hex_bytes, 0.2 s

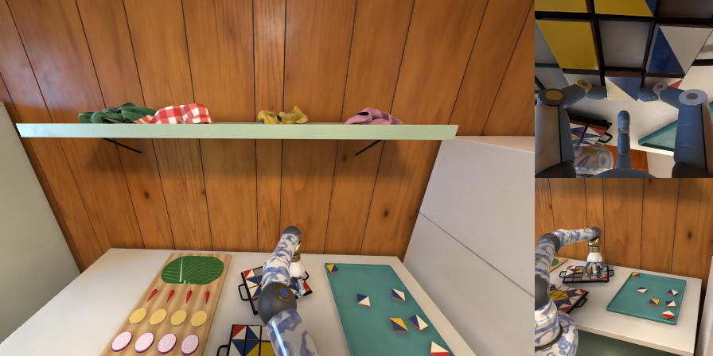R 116 734 585, 6 97 -23, 99 -9 -11, 41, tips 0 -34 134, 25 16 134, -19 11 131. Base. Camera 768, 0 35 94, 100 0 0

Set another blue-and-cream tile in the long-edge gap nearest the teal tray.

7FC8007E8800800800B308007C182682D8358147F380A807800800800
